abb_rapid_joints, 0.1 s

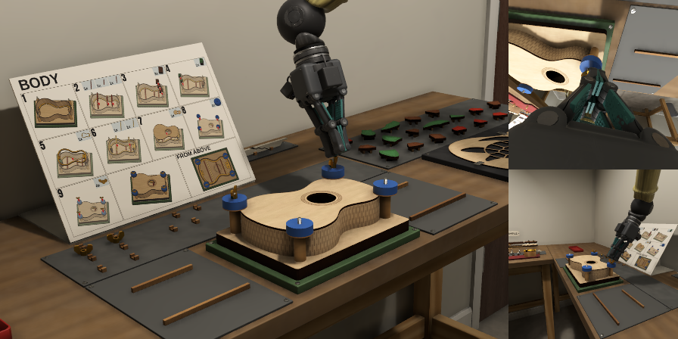R joints 135 28 17 110 -23 -58 43, 604 -228 1009, -43 21 -88, -43 -90 0, 0. Torso joints 711. Base. Camera -67 938 1437, 56 -76 -33, -82 -58 -4
MoveAbsJ [134.9,27.9,17.1,109.8,-23.2,-58.0,43.5], vmax, fine, tool0;
g_MoveTo 0.0;
Set_torso [711.2];
Set_base [0.0,0.0,0.0];

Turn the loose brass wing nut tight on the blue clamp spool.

MoveAbsJ [135.9,28.5,16.3,111.6,-23.9,-57.2,43.8], vmax, fine, tool0;
Set_base [-0.1,0.0,0.0];
